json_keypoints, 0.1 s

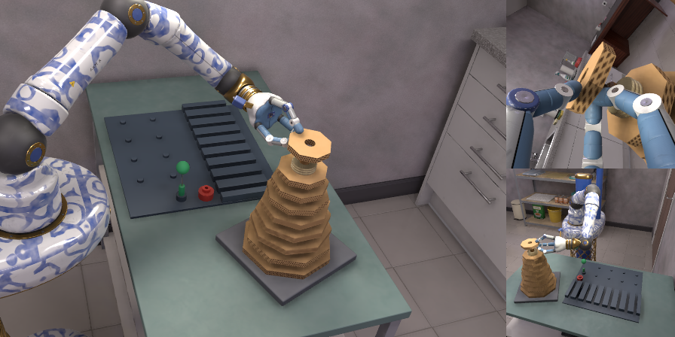R 625 -51 328, 25 -97 0, 0 0 -100, 9, tips 0 -18 146, 6 8 143, -6 8 143. Base. Camera 43 -947 1091, 37 68 -63, 91 -39 11
{"arm": {"points": [595.0, 65.4, 327.7, 625.3, -50.7, 342.1, 625.2, -50.7, 313.1], "thumb": [0.0, -18.1, 145.9], "index": [6.0, 7.5, 143.1], "middle": [-6.4, 7.5, 143.2]}, "base": [0.0, 0.0, 0.000]}

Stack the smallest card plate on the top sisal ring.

{"arm": {"points": [594.9, 64.8, 313.7, 625.1, -51.3, 323.5, 625.1, -51.3, 303.5], "thumb": [0.0, -1.1, 137.9], "index": [-4.5, -2.6, 134.6], "middle": [5.2, -2.6, 134.4]}, "base": [0.0, -0.1, 0.000]}
